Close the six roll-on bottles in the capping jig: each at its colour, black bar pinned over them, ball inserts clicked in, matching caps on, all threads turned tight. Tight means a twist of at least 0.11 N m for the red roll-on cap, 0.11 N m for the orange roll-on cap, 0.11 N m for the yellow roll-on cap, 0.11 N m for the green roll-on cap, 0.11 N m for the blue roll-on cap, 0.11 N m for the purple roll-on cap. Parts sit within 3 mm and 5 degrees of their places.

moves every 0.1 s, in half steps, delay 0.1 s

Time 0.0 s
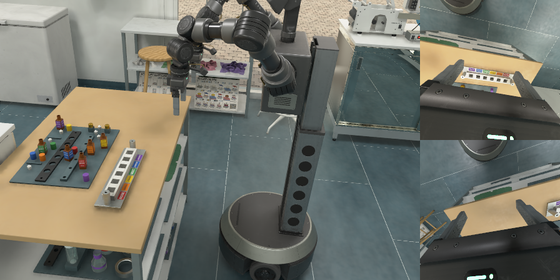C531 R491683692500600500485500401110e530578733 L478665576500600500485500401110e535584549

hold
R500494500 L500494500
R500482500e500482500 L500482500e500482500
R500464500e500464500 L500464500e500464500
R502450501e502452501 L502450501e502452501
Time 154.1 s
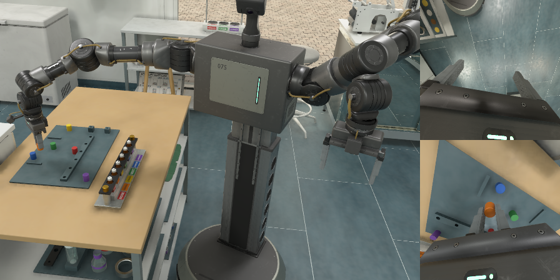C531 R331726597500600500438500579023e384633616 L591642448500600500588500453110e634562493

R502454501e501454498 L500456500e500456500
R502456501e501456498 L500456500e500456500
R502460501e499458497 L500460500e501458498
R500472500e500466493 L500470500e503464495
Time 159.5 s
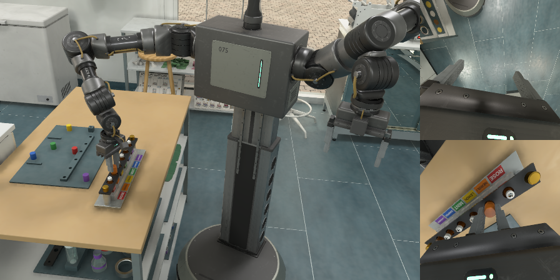C531 R417723555500600500441500419023e386620595 L591630448500600500589500453110e635548492

R500504500499628502500e500506500
R499504502499626502500
R497504501500626500500
R497504501500626500500
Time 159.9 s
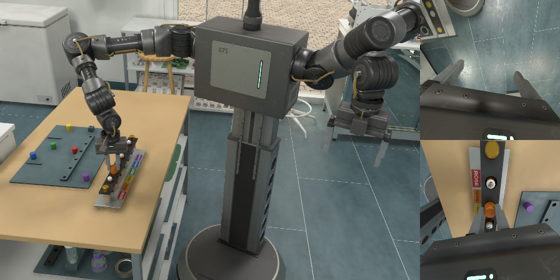C531 R417723555500600500400500495023e386621596 L591630448500600500588500453110e634548493

R499504502500628500500e502506501
R499504502500628500500
R499504502500628500500
R500504500502628501500
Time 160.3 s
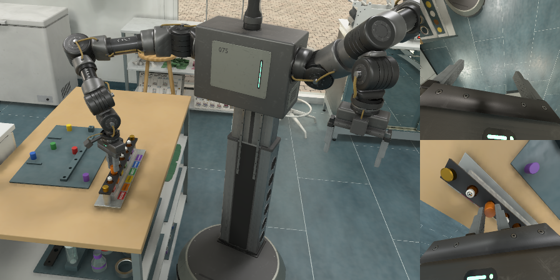C531 R417723555500600500433500574023e386622597 L591630448500600500589500453110e634548493

R500504500500626500500e501504498
R499504502500628500500
R499504502500626500500
R500504500501628498500
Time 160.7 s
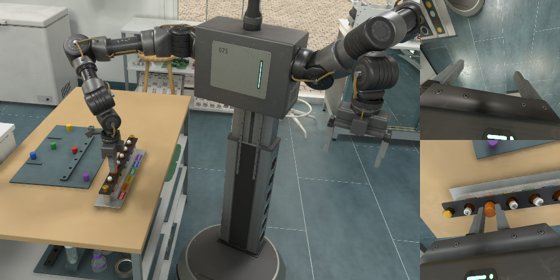C531 R417723555500600500514500599023e386623598 L591630448500600500589500453110e634548493

R500504500501628498500
R500504500500628500500e500506504
R500504500500626500500 L500500500
R500504500500626500500
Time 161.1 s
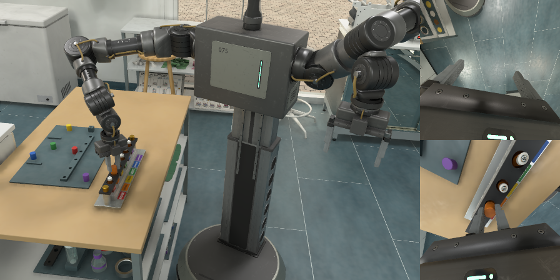C531 R417723555500600500586500551023e386625598 L591630448500600500589500453110e634548493

R500504500500626500500e500504500
R500504500500628500500
R500504500498628499500
R500504500498620499500
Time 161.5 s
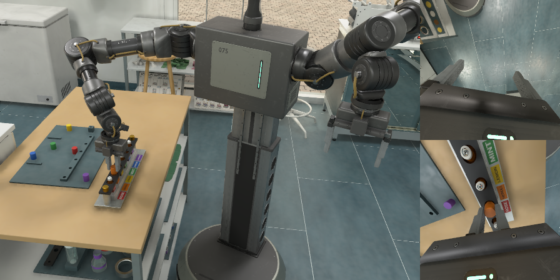C531 R417723555500600500594500467023e386626599 L591630448500600500588500453110e635548493

R500504500500578500500
R500504500500532500500
hold
hold
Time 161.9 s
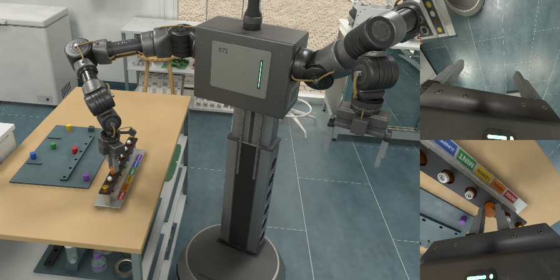C531 R417723555500600500570500428023e386628599 L591630448500600500589500453110e634548493

hold
R500500500
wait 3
R500500500500500500510
R500500500500500500508
hold
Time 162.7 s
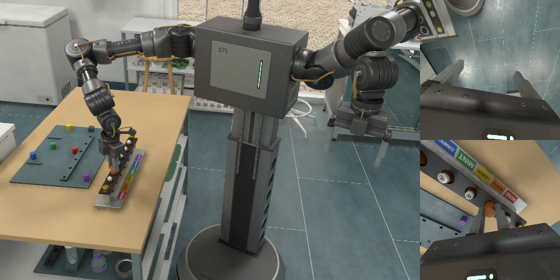C531 R417723555500600500570500428025e386628600 L591630448500600500589500453110e634548493

hold
R500500500500482500500
R500502500500438500500
R500502500500398500500
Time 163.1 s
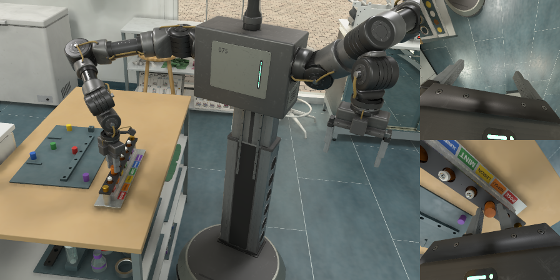C531 R417723555500600500576500435031e386628600 L591630448500600500589500453110e634548493

R500502500500380500500
R500500500500378500500e500490493
R500500500500378500500
R500500500500378500500
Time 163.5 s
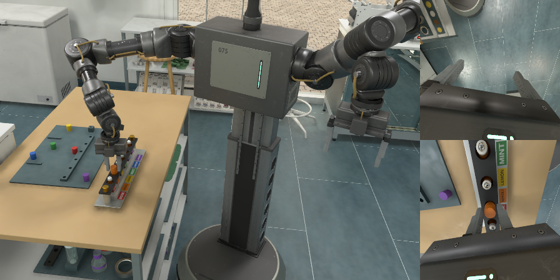C531 R417724555500600500599500512031e386627599 L591630448500600500589500453110e634548493

R500500500500378500500
R499500502500376500500e501494494
R499500502500378500500
R500500500500378500500
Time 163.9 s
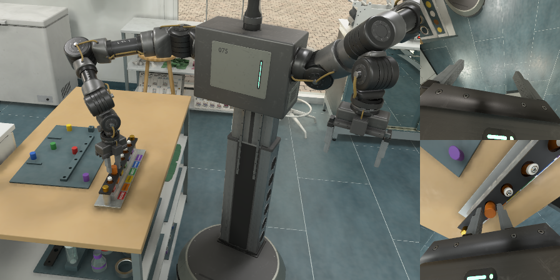C531 R417724555500600500555500583031e386626599 L591630448500600500589500453110e634548493

R500500500500378500500
R500500500500378500500e499490494
R499500502500378500500
R500498500500378500500
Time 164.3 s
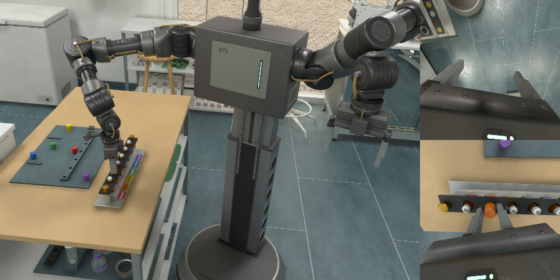C531 R417724555500600500473500596031e386625598 L591630448500600500589500453110e634548493

R500500500500378500500
R500500500500396500483e499490494
R500500500500438500500
hold
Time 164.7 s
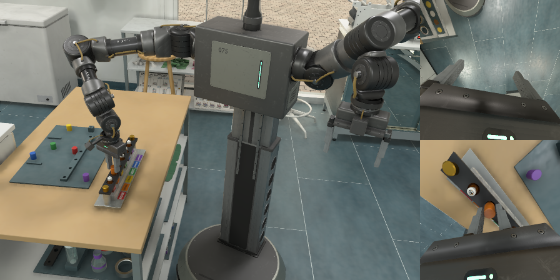C531 R417724555500600501414500551023e386624597 L591630448500600500589500453110e634548493

hold
R500500500500518500500
R500500500500560500500
R500500500500598500500
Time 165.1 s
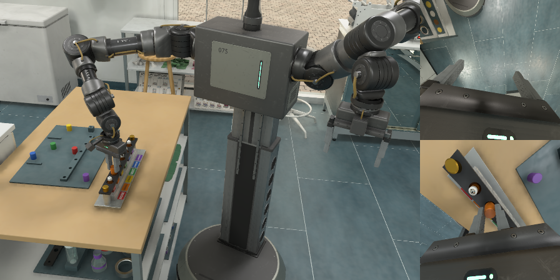C531 R417724555500600501416500554023e386623596 L591630448500600500589500453110e634548493

R500500500500616500500
R500500500499618502500
R500500500499618502500e501504503
R500500500499618502500
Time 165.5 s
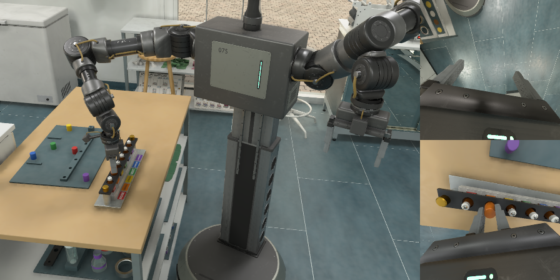C531 R417724555500600501481499598023e386625597 L591630448500600500589500453110e634548493

R498500499500618500500
R498500499498620499500e500504507
R498500499498620499500
R500500500499618502500
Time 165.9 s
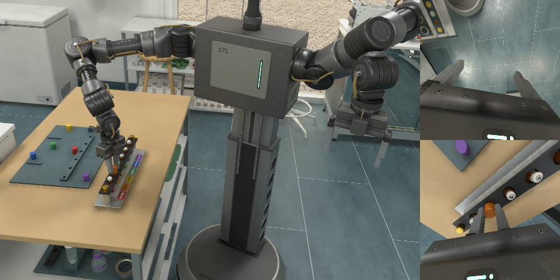C531 R417724555501600500560499580023e386626598 L591630448500600500589500453110e634548493

R500500500499618502500
R498500499500618500500e502504501
R498500499500618500500
R498500499502618501500
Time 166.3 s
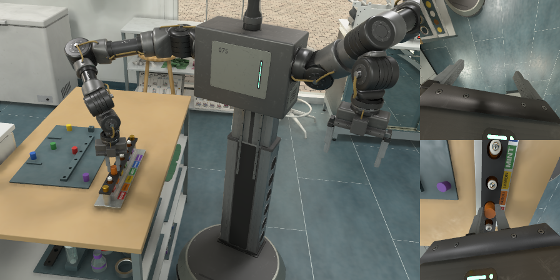C531 R417724555501600500599499510023e386627600 L591630448500600500589500453110e634548493

R500500500501618503500
R498500499499606502500e500500500
R498500499499580502500
R497500501500550500510
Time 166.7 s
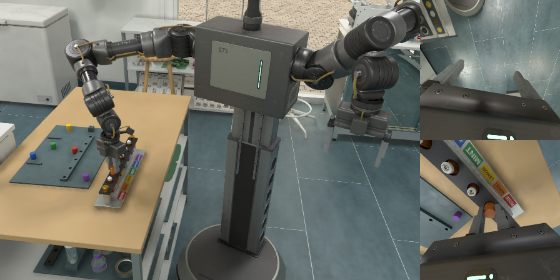C531 R417724555500600500578500438023e386628600 L591630448500600500589500453110e635548493

R500500500500522500508
R500500500499508502500
hold
R499500502500482500500
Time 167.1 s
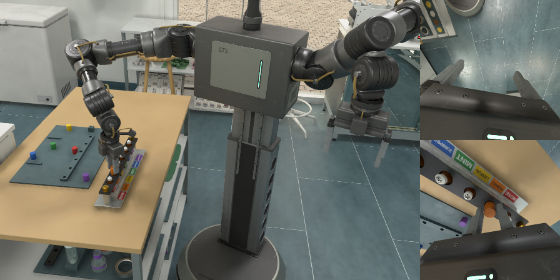C531 R417724555500600499567500426031e386628600 L591630448500600500589500453110e635548493

R500500500500438500500
R500500500500402500500
R502500501500386500500e500496496
R500500500500382500500
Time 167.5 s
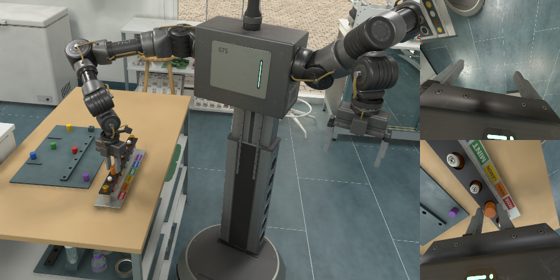C531 R417724555500600500594500465031e386628600 L591630448500600500589500453110e635548493

R500500500500382500500
R500500500500382500500e500492493
R500500500500382500500
R500498500500382500500
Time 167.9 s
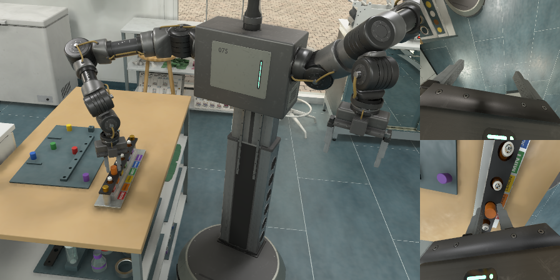C531 R417724555501600500589500546031e386627599 L591630448500600500588500453110e634548493

R502500501500382500500
R500500500499382502500e501490491
R500500500499382502500
R500498500500382500500
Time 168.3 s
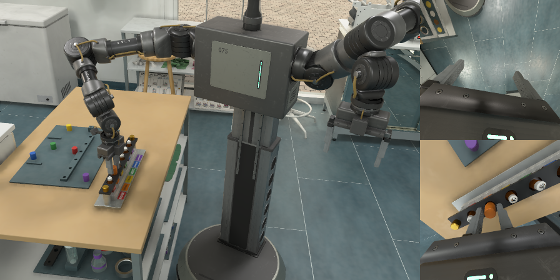C531 R417724555500600500527500596031e386626598 L591630448500600500589500453110e634548493

R502500501500382500500
R499500502500382500500
R499500502500382500500e500494496
R500500500500382500500
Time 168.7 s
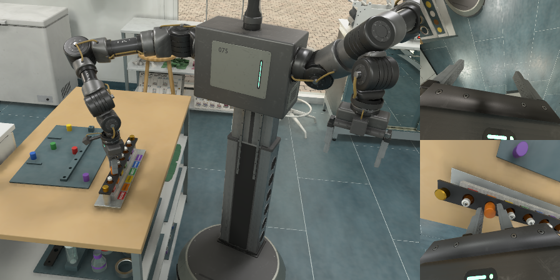C531 R417724555500600500446500584031e386625597 L591630448500600500589500453110e635548493

R501500498500382500500
R500500500500400500483e499494497
R499500502500442500500
R500498500500480500500
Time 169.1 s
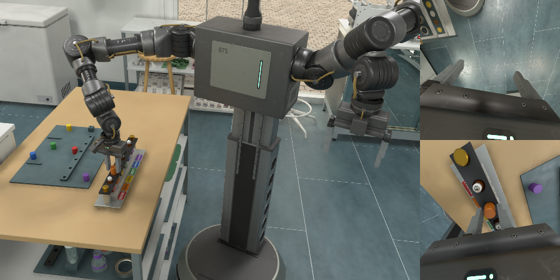C531 R417724555500600500403500526031e386624596 L591630448500600500589500453110e635548493

R500500500
R500500500500500500500
hold
R500500500500518500500
R500500500500562500500
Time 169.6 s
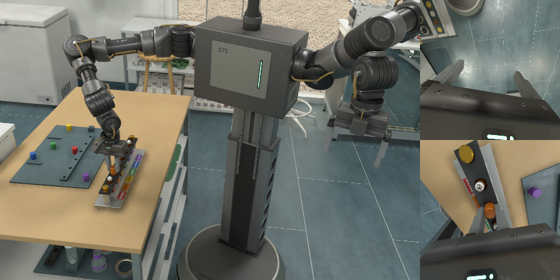C531 R417724555500600500403500522023e386623596 L591630448500600500589500453110e634548493

R500500500500602500500e499500502
R500500500500618500500
R500500500500622500500
R500500500500624500500
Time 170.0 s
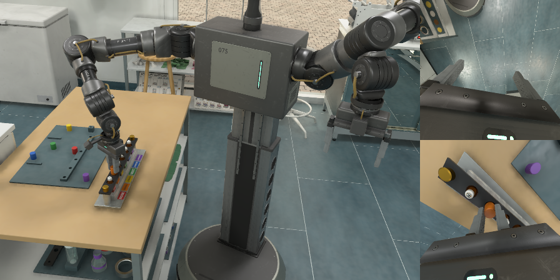C531 R417724555500600500431500573023e386624597 L591630448500600500588500453110e634548493

R498500499500624500500
R498500499500624500500e500502504
R500500500499622502500
R500500500499620502500
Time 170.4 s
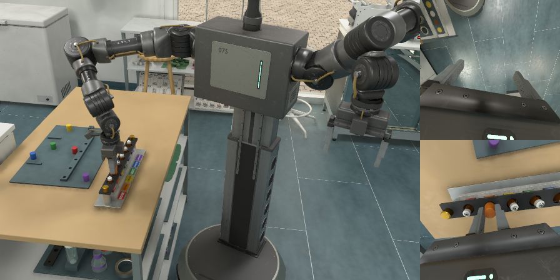C531 R417725555501600500512499599023e386626598 L591630448500600500589500453110e634548493

R500502500500622500500
R498500499500624500500e502506501
R498500499500622500500
R498500499499622502500
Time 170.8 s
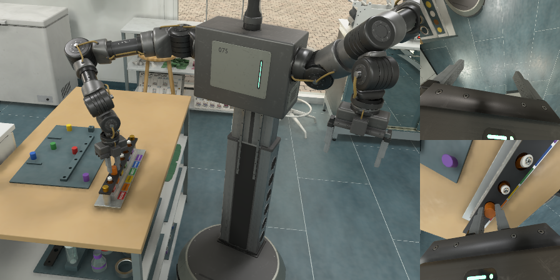C531 R417725555501600500583499556023e386627599 L591630448500600500589500453110e634548493

R500502500499618502500e501502498
R500500500500604500500
R498500499500584500500
R498500499500566500500
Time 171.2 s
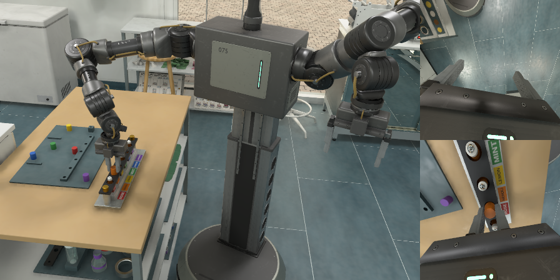C531 R417725555500600500598500480023e386627599 L591630448500600500589500453110e635548493

R498500499499544502500
R498500499499522502500
hold
hold
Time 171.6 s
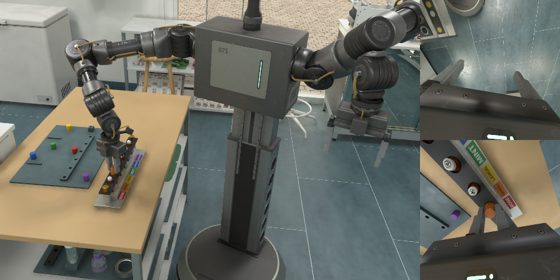C531 R417725555500600500586500449023e386628600 L591630448500600500589500453110e634548493

R498500499500502500510
hold
hold
hold
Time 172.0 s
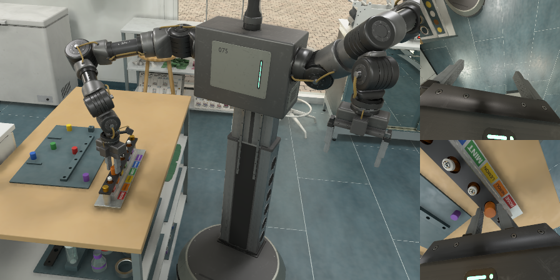C531 R417725555500600500585500447033e386628600 L591630448500600500589500453110e634548493

hold
R502484501
R499464502500498500500
R485456505500472500500
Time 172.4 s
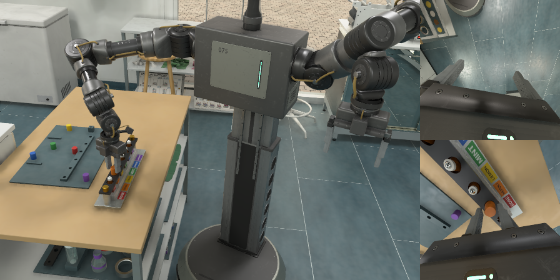C531 R417723555500600500585500448033e386628600 L591630448500600500589500453110e634548493

R469462512500440500504
R455484517500412500500
R446506519500398500500e497488536
R445520518500392500500e498492529
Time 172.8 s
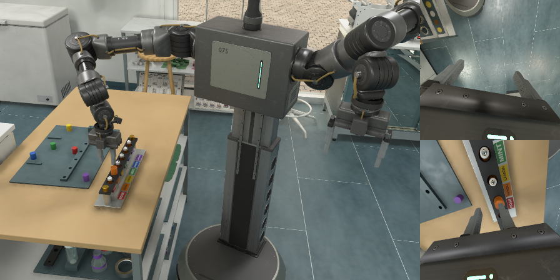C531 R410717557500600499600500490037e385623605 L591630448500600500589500453110e634548493

R448524515500390500500e499496525
R451524515499390502500e500498519
R453524516499388502500
R455526517500388500500
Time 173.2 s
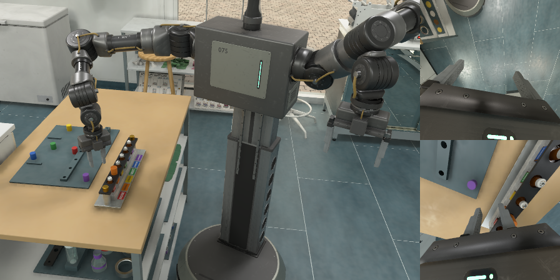C531 R399722560501600500578500562037e385622611 L591630448500600500589500453110e635548493

R455530517500388500500
R453538516499388502500
R453544516499392502500
R465544511499412502500
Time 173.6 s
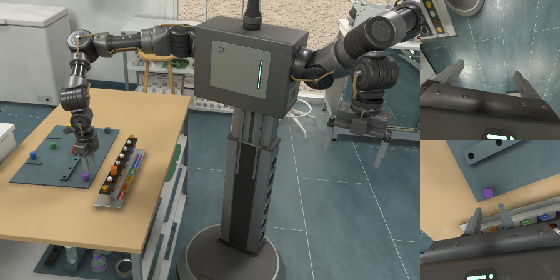C531 R390729564501600500511500599037e385624613 L591630448500600500589500453110e635548493

R479538508500438500500e501508484
R491526504500466500500
R496510500499486502500
hold
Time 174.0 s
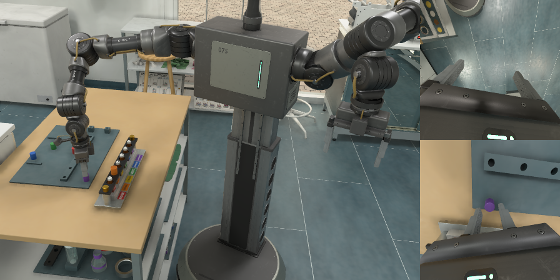C531 R386736565501600500473500596037e385625611 L591630448500600500589500453110e635548493

hold
hold
R500512500
R500524500
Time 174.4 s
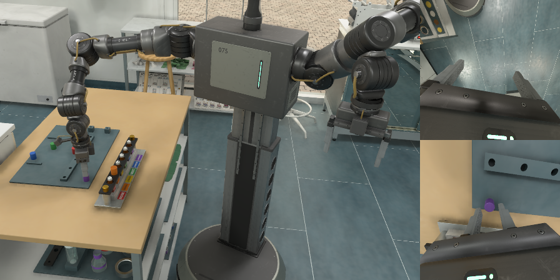C531 R386736565500600500473500596037e385626611 L591630448500600500589500453110e634548493

R500528500
R500524500
hold
R500504500
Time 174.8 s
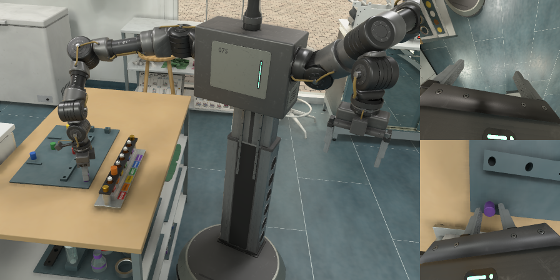C531 R386741565500600500473500596037e385628609 L591630448500600500589500453110e634548493

R500500500
R500500500500500500477
hold
hold
hold
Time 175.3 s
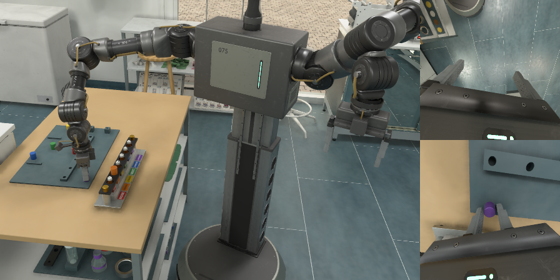C531 R386741565500600500473500596024e385629609 L591630448500600500589500453110e634548493

hold
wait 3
R500492500
R503480502500494500500
R512458515500470500500
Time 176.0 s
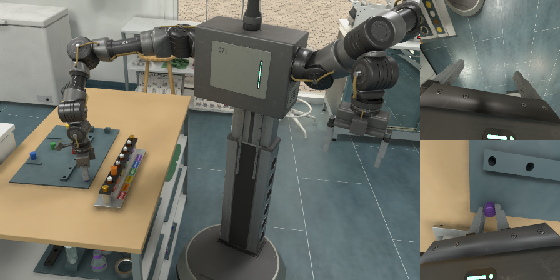C531 R386741565500600500473500596023e385628609 L591630448500600500589500453110e634548493

R526444530500440500500
R539444547500414500500
R548456555500400500500
R551468559500396500500
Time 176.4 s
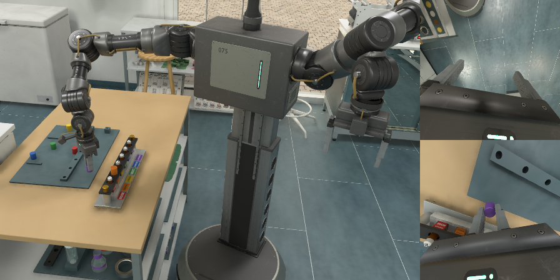C531 R390731570500600500439500580023e385623617 L591630448500600500589500453110e634548493

R550474556501394498500
R548476555501392498500e507482549
R546476554500392500500e511486551
R548476553500394500500
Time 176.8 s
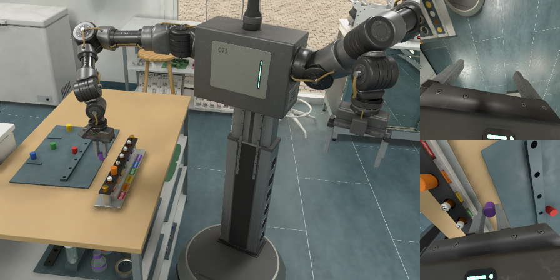C531 R400725582500600500401500517023e386619629 L591630448500600500589500453110e634548493

R548476555500394500500
R549474558501392498500
R551474559503394499500
R553476563502398501500
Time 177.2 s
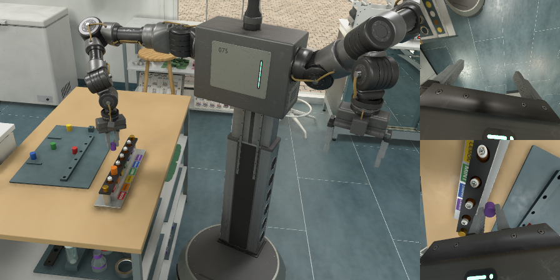C531 R410720593500600499416499445023e389618641 L591630448500600500589500453110e634548493

R554480561500408500500
R542494549501432498500
R528504531501458498500
R512508515500480500500
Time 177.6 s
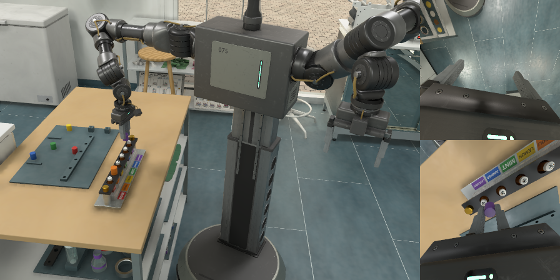C531 R420716605500600500465500406023e394617651 L591630448500600500588500453110e634548493

R504504505
hold
hold
hold
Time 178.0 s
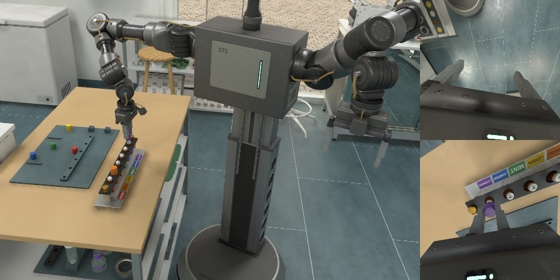C531 R422717606500600500474500404023e394617653 L590630448500600500589500453110e635548493

hold
hold
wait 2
R502502501
R503506499
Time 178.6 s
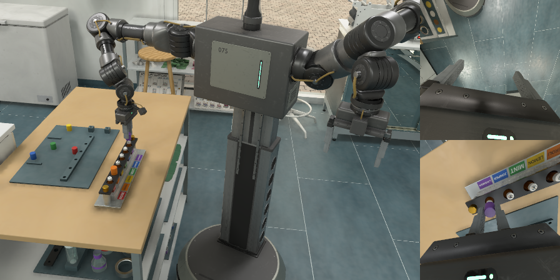C531 R422717607500600500473500404023e394617653 L591630448500600500589500453110e635548493

R503514499
R500522500
R498526499
R498522499
